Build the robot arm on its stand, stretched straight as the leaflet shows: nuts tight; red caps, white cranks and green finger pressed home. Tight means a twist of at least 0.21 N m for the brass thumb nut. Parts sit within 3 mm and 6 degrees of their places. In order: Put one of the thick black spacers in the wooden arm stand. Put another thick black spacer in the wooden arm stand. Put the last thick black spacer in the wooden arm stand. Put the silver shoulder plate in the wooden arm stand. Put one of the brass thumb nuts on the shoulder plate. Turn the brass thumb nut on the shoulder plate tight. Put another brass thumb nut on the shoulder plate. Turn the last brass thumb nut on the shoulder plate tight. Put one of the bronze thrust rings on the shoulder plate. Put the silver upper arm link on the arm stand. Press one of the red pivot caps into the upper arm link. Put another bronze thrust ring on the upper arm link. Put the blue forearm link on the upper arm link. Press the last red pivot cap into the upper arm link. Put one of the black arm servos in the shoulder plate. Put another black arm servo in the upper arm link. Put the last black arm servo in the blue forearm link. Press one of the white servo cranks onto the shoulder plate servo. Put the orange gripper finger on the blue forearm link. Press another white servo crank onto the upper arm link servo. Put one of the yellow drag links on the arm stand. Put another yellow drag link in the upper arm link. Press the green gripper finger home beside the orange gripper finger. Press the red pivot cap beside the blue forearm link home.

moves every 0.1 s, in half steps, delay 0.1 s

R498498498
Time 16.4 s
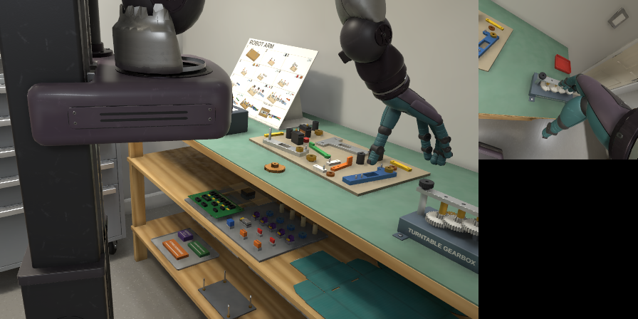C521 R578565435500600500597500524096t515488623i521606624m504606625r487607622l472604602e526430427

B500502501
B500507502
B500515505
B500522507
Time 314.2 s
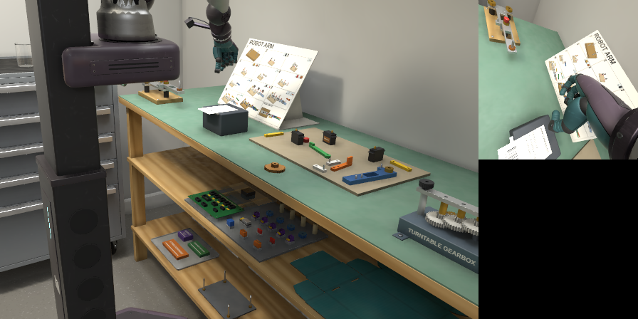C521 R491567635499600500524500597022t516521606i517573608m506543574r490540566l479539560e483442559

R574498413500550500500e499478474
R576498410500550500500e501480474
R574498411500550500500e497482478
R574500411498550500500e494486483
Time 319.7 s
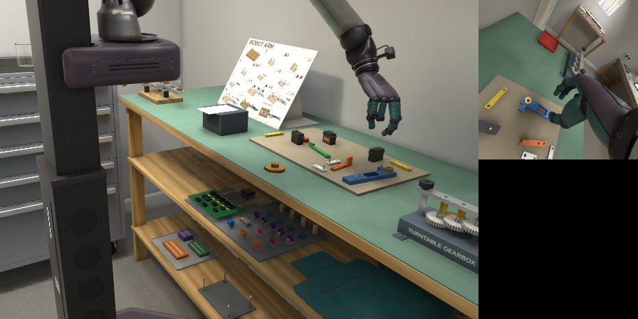C521 R595578516500600500546500411037t515521624i524573625m506573626r490540566l479539560e516461532

R501610494e532592516
R498582498
R498546500
hold
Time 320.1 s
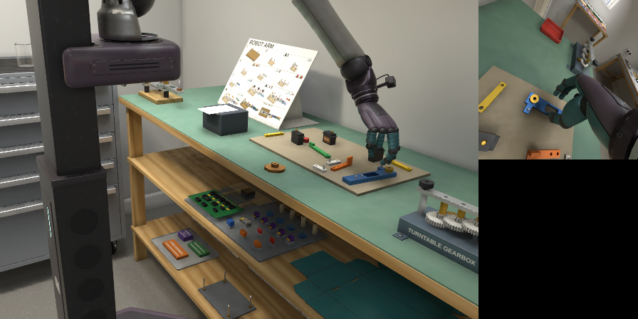C521 R596595515500600500544500410037t515521624i524573625m506573626r490540566l479539560e522476534

hold
hold
hold
R498520498
R498538498
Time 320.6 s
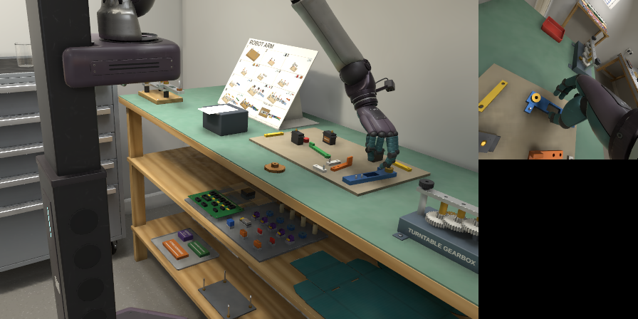C521 R596597515500600500544500410037t515521624i524573625m506573626r490540566l479539560e523478534

R498552498
R498550498
R498536498
hold
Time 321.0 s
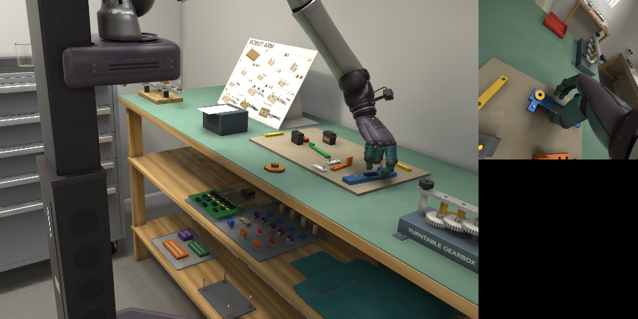C521 R596604515500600500544500410037t515521624i524573625m506573626r490540566l479539560e524484534

hold
R498502500
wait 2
Rt500505500i500495500m500495500
hold
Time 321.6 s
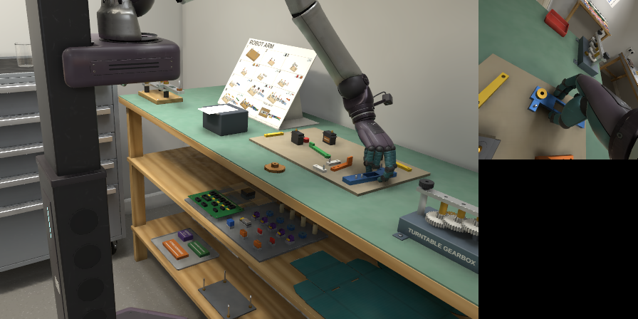C521 R596606515500600500544500410037t515521624i524573625m506573625r490540566l479539560e525486535

Ri500495500m500495500
Rt500505500i500495500m500495500
Ri500495500m500495500
Rt500501500i500499500m500499500
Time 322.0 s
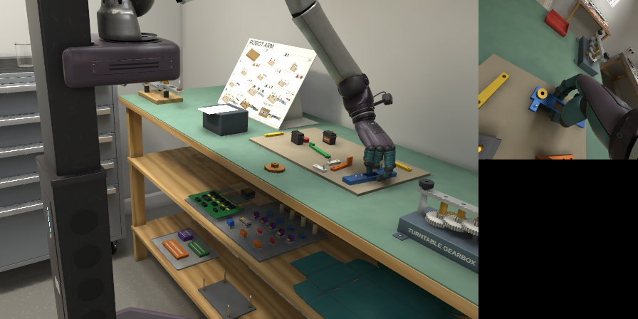C521 R596606515500600500544500410028t515524624i524567626m506568625r490540566l479539560e525486534

Rt501509498i499497499m500497499r500500499l500500499
Rt502518495i499493498m500493497r500500497l501500497
Rt503525493i498489497m500490496
Rt502523493r500500497l501501497
Rt502523493i498488497m499489496r500500497l501500497
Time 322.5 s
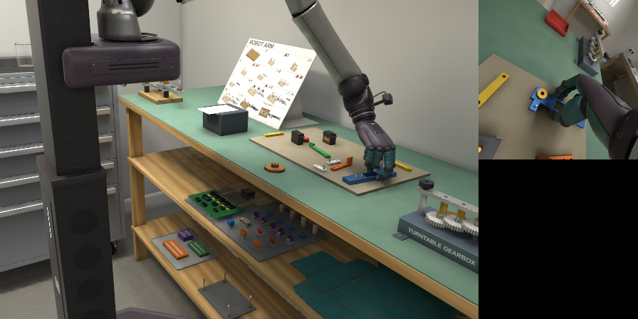C521 R596606515501600500544500410025t515526624i524566625m506566625r490540563l479539557e525486534

hold
Rr500500497l500500498
hold
Ri499488496r500501497l500500498
hold
R496498498m500489496r500501498l500501498
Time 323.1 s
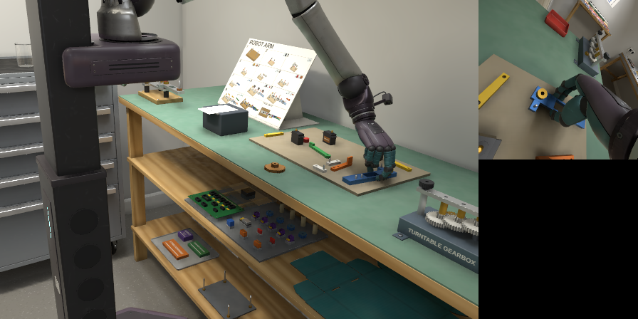C521 R596606515501600500544500410024t515526624i523566625m506566625r490540559l479539553e525486535

R498484498
R498464498
R500426498r499501499l500501499e488444497
R498394500e479418494
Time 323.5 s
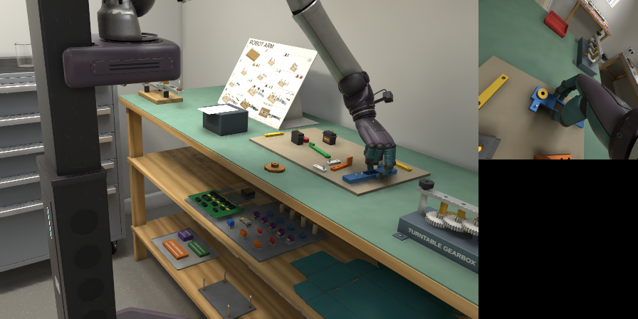C521 R596603515500600500544500410024t515526624i524565625m506566625r490541557l478540552e524484534

R496368500e471400491
R490358503r500502499e464392486
R471362513500494502500e451386492
R449374526500490502500e440386501
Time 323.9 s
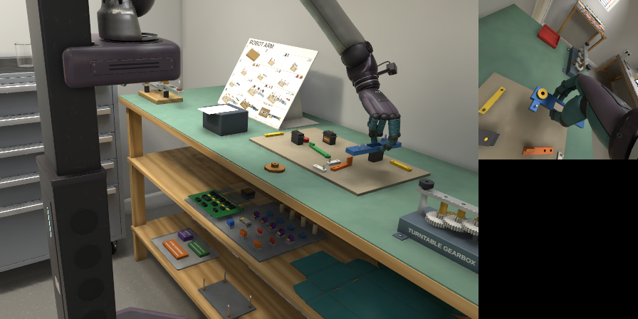C521 R595583515501600500544500410024t515526624i524565625m506566625r490543556l478541551e520469533

R419404544500482502500e427392517
R396436557500476500500e421406531
R379466565500474500500e420422542
R371484568500472502500e421436548
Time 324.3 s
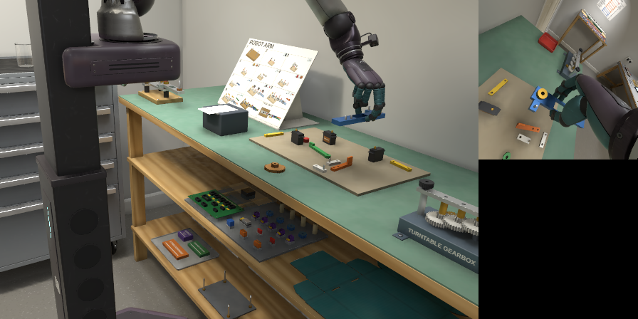C521 R583568522500600500553500415024t515526624i524565625m506566625r490543556l478541551e509451535

R367494570500472502500
R367498570502470502500
R367498570502472500500
R367498568502472500500
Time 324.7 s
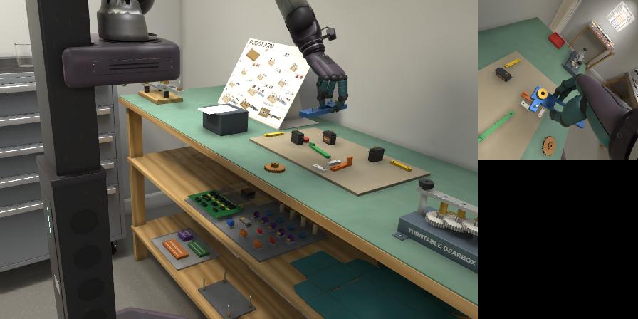C521 R562567534500600501566501425024t515526624i524565625m506566625r490543556l478541551e496441543

R367498568500472502500e415470550
R367500568500470502500e413474547
R369500568500470502500
R369500568500470500500
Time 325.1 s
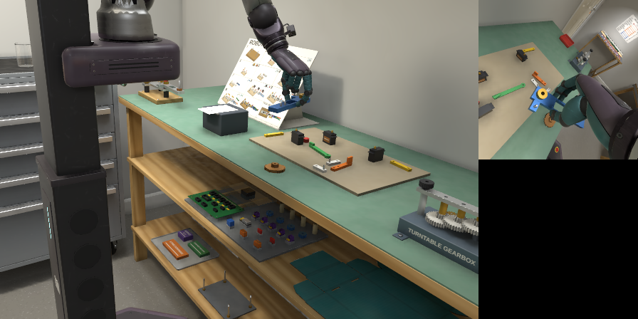C521 R540567546500600501577501436024t515526624i524565625m506566625r490543556l478541551e482436551

R369498568502472500500
R369498568502472500500
R369498568502472502500e421484515
R369500568500470502500
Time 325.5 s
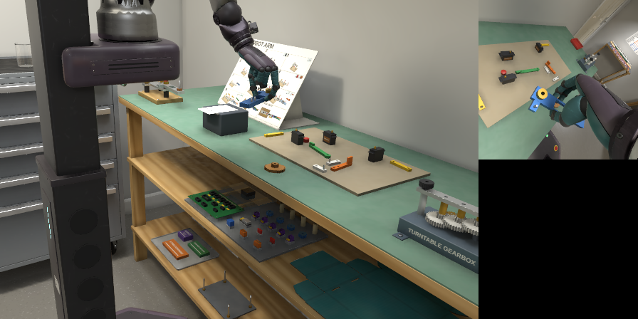C521 R519567558500600502586501450024t515526624i524565625m506566625r490543556l478541551e468432556

R369500568500470500500
R369500568500470500500
R371498570500470500500
R374498571502470502500
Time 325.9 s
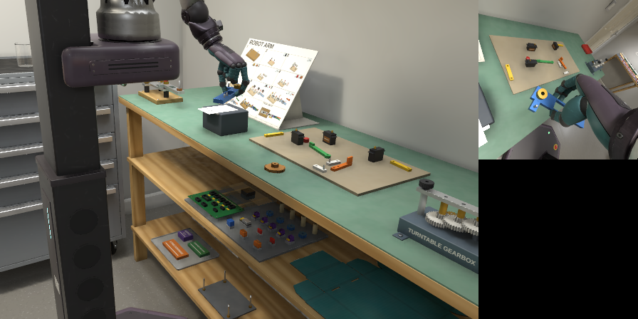C521 R498567569500600502594501465024t515526624i524565625m506566625r490543556l478541551e456430559

R376498577502470502500
R379500583502470502500e447506512
R384500590500468500500
R390500596500466500500
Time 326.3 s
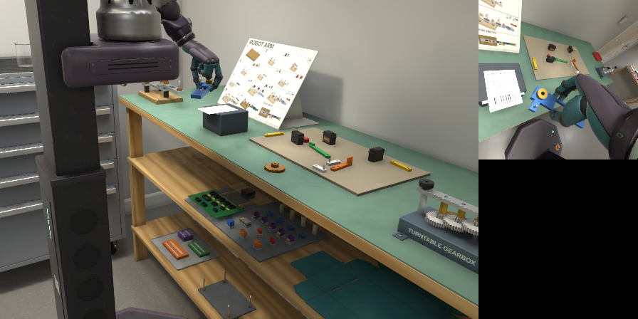C521 R478567583499600502598501481024t515526624i524565625m506566625r490543556l478541551e447430560

R400498605502466500500
R408498612502464500500
R420498622502464500500e475526531
R433498629502464500500e480530535
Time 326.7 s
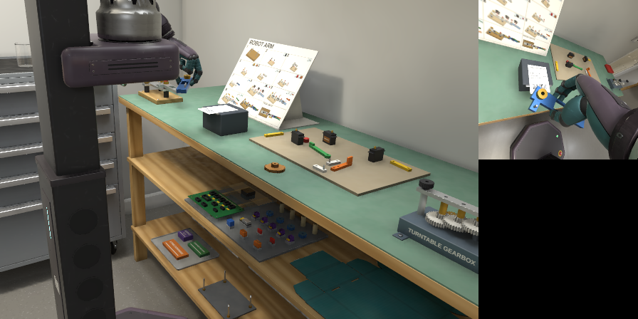C521 R462567600500600503600500501024t515526624i524565625m506566625r490543556l478541551e441433563

R448498635502466500500e488534538
R460498638502466500500e497538541
R476498642502466500500e507542541
R489498644502466500500e513544543
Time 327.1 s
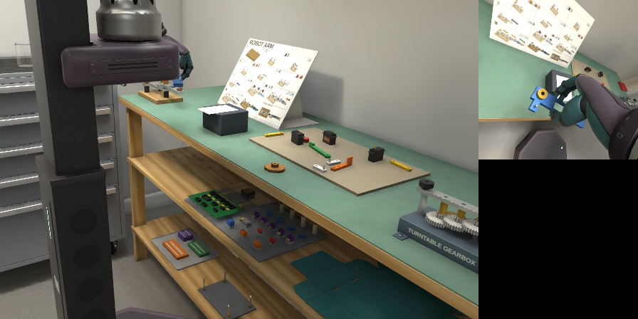C521 R453567623499600503598500520024t515526624i524565625m506566625r490543556l478541551e439438569

R499496645502466500500e517548544
R503496645502468500500
R505498646502468500500
R507500644504468500500
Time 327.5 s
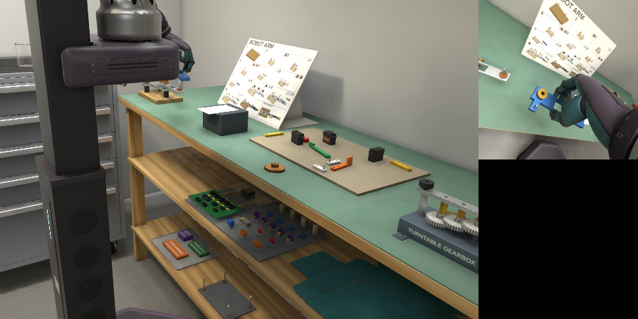C521 R452567646499600502593500538024t515526624i524565625m506566625r490543556l478541551e442446576

R509514642504468500500
R507530630504472500500
R507550592502480500500e508586547
R504562550
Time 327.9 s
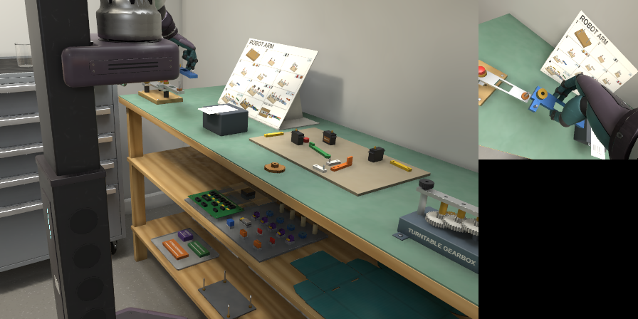C521 R453570669499600503585500553024t515526624i524565625m506566625r490543556l478541551e446458585

R502550516
hold
hold
R500500498
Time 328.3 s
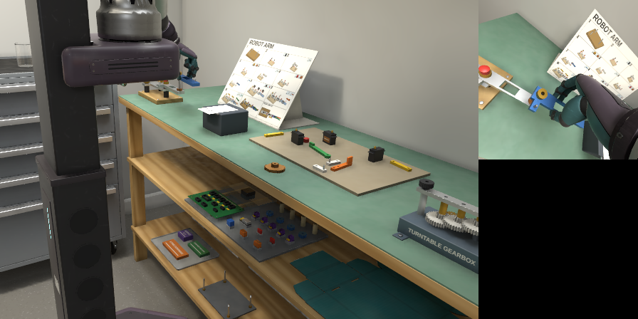C521 R454578674498600503583500556024t515526624i524565625m506566625r490543556l478541551e446467589

R500498498502500500500
R500498498
hold
hold
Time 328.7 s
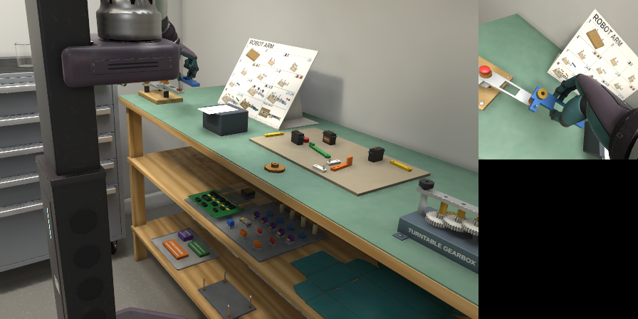C521 R454578674498600504583499556024t515526624i524565625m506566625r490543556l478541551e446467589

R502502496496500498500
R502508498494502497500
R502510498
R500508498
Rt501523493i499489497l500501500
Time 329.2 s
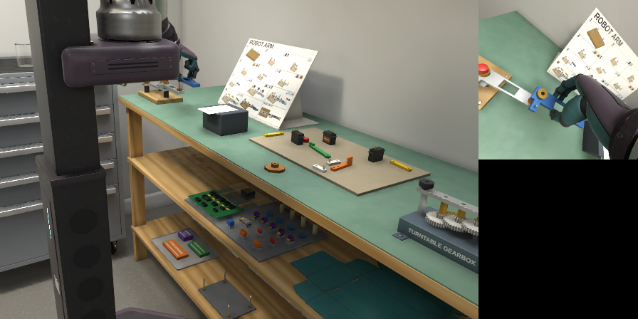C521 R454579674500600501583500555024t515526624i524565625m506566625r490543556l478541551e446469590

R500500496
hold
hold
hold
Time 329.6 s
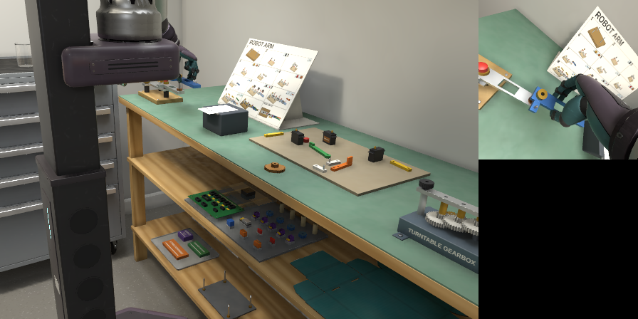C521 R454580674500600501583500555024t514526624i524565625m506566625r490543556l478542551e446469590

hold
hold
R500496496
hold
hold
R500496496498502498500
R498496496498506498500
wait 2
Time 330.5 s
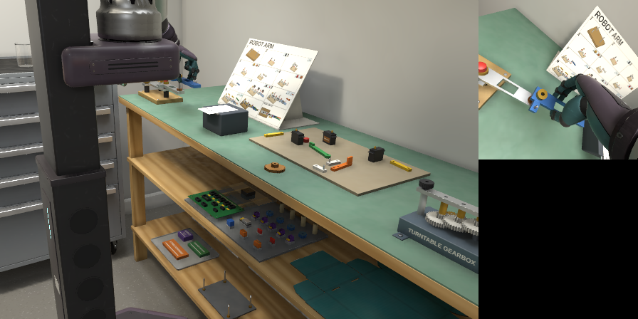C521 R454580673500600500584500554024t514526624i524565625m506566625r490543556l478542551e446469590

Rt503523493m500488495
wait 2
R502498498
R502498498502500500500
hold
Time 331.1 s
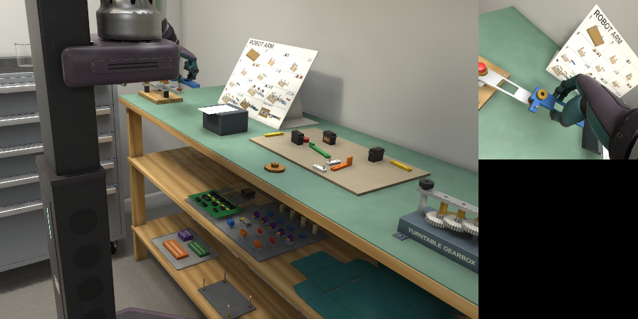C521 R454580673501600500585500553024t514526624i524565625m507566625r490543556l478542551e445470591

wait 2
R500498498
R500500498
R500502498
R500504496t504523493i498489497
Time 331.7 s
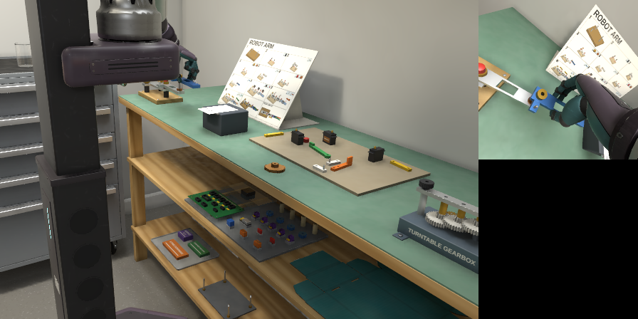C521 R454580674501600501585499553024t514526624i524565625m507566625r490543556l478542551e445470591

hold
R500500498
hold
R498498498
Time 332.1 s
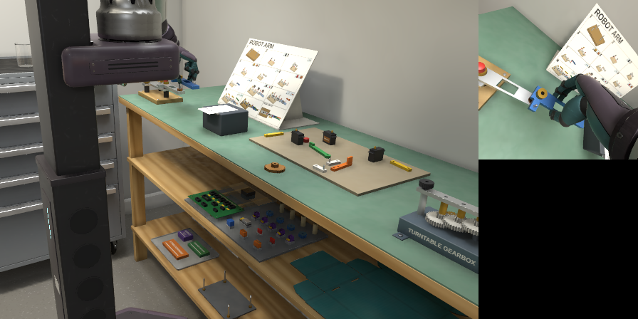C521 R454581674501600501585499553024t515526624i524566625m507566625r490543556l478542551e445470591

hold
R498500496
hold
R500500496
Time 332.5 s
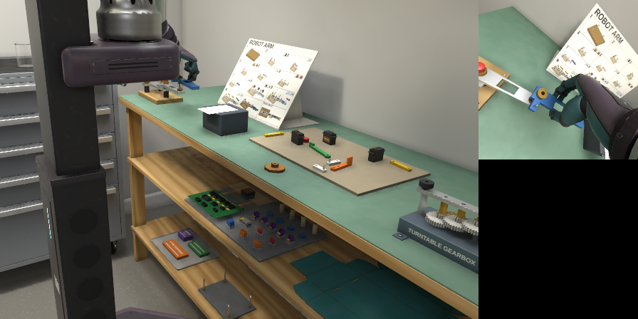C521 R454581674501600501585499553024t515526624i524566625m507566625r490543556l478542551e445471591

R500502498
R500504498
hold
hold
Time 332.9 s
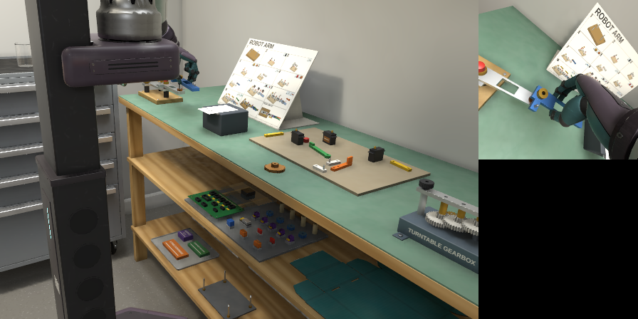C521 R454582674501600501585499553024t515526624i524566625m507566625r490543556l478542551e445471591

hold
hold
R498494498
R498490498
R498484498
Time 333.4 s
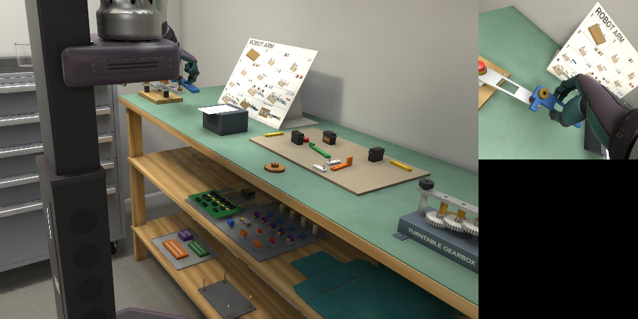C521 R454582674501600501585499553024t515526624i524565625m507566625r490543556l478542551e445471591

R500480498
hold
R502488496
hold
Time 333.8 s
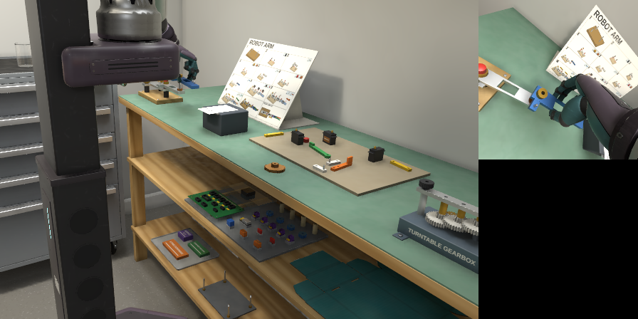C521 R454580674501600501585499553024t516526624i524566625m507565625r490543556l478542551e445470591

hold
hold
R502498498498494500500
R502500500496488498500
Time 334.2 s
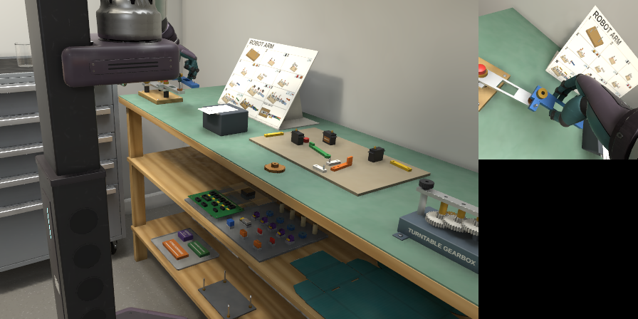C521 R454579674501600501585499553024t516526624i524566625m507565625r490543556l478542551e446470590

R502502500
R500506500
R498506498498498500500
R500504498
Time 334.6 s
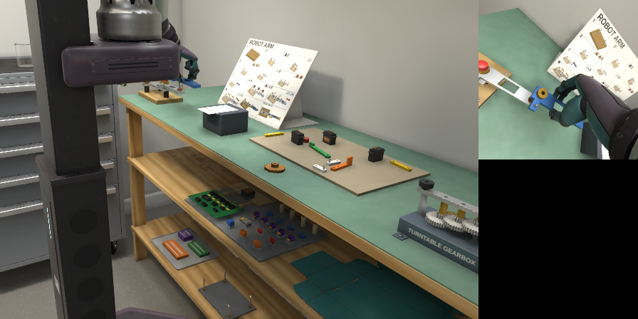C521 R455580674501600499582500557024t516526624i524566625m507565625r490543556l478542551e447470591

hold
R500500498
hold
R498500498t501523493
